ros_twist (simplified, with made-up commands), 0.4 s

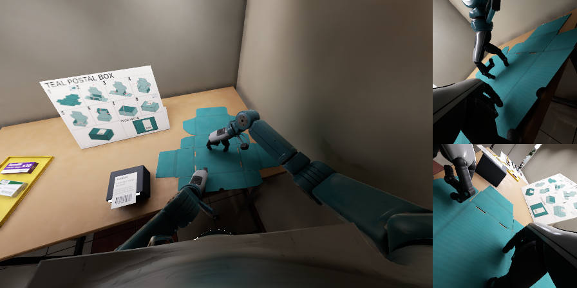R 495 -51 857, 2 0 -100, 25 97 1, 34, tips 14 13 124, 15 80 126, 6 43 74. L 329 24 849, 11 -3 -99, -97 23 -11, 30, tips 17 -15 108, 16 -76 107, 6 -44 74. Base. Head -6 54. Camera 117 -8 1416, 59 -6 -81, -10 -99 0

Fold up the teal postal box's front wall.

right_twist: {linear: {x: 0.000, y: 0.000, z: 0.000}, angular: {x: 0.00, y: 0.00, z: 0.00}}
right_gripper: {position: 0.035}
right_thumb: {thumb_x: 0.003, thumb_y: -0.001, thumb_z: 0.002}
right_index: {index_x: 0.000, index_y: 0.000, index_z: -0.002}
right_middle: {middle_x: 0.000, middle_y: 0.000, middle_z: 0.000}
left_twist: {linear: {x: 0.010, y: -0.001, z: 0.038}, angular: {x: 0.00, y: 0.00, z: 0.00}}
left_gripper: {position: 0.014}
left_thumb: {thumb_x: 0.000, thumb_y: -0.006, thumb_z: -0.003}
left_index: {index_x: 0.000, index_y: 0.000, index_z: 0.000}
left_middle: {middle_x: 0.000, middle_y: 0.000, middle_z: 0.000}
cmd_vel: {linear: {x: 0.000, y: 0.000}, angular: {z: 0.000}}
head: {pan: 0.00, tilt: 0.00}
